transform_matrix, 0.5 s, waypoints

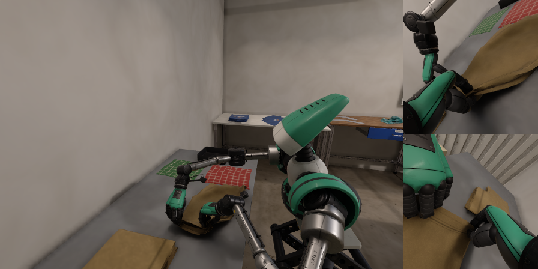R 599 116 57, 0 1 -100, 9 100 1, 0, tips 14 45 121, 16 59 126, 4 58 125, -12 52 122, -28 54 109. L 459 107 55, 12 -8 -99, -81 57 -14, 2, tips 16 -41 123, 20 -58 125, 4 -57 125, -13 -51 122, -28 -53 109. Base. Camera 340 830 681, 20 -94 -29, -98 -20 -1
right matrix: -0.996 0.092 -0.004 0.599 0.092 0.996 0.012 0.116 0.005 0.012 -1.000 0.057; gripper: 0.000; thumb: 0.014 0.045 0.121; index: 0.016 0.059 0.126; middle: 0.004 0.058 0.125; ring: -0.012 0.052 0.122; little: -0.028 0.054 0.109
left matrix: -0.575 -0.809 0.117 0.459 -0.818 0.570 -0.078 0.107 -0.004 -0.141 -0.990 0.055; gripper: 0.002; thumb: 0.016 -0.041 0.123; index: 0.020 -0.058 0.125; middle: 0.004 -0.057 0.125; ring: -0.013 -0.051 0.122; little: -0.028 -0.053 0.109
base: 0.000 0.000 0.000

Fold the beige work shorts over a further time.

right matrix: -0.996 0.091 -0.006 0.597 0.091 0.996 0.012 0.086 0.007 0.011 -1.000 0.100; thumb: 0.019 0.068 0.109; index: 0.019 0.038 0.117; middle: 0.005 0.049 0.121
left matrix: -0.734 -0.677 0.055 0.456 -0.679 0.732 -0.057 0.077 -0.001 -0.079 -0.997 0.099; gripper: 0.000; thumb: 0.019 -0.069 0.109; index: 0.020 -0.039 0.117; middle: 0.004 -0.047 0.121; little: -0.028 -0.052 0.109
